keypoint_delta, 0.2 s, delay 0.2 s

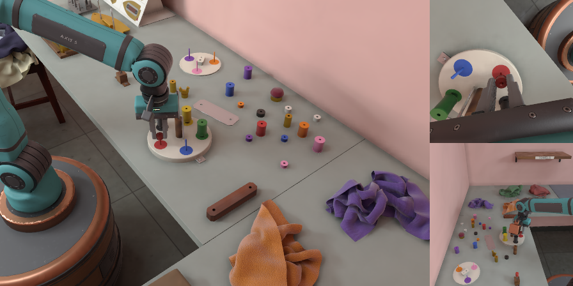R -135 757 832, 0 100 0, -100 0 -10, 19. Base. Camera 817, 2 69 73, 100 -3 0

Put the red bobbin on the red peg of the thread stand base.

R500527500481500498520499502 B500500500
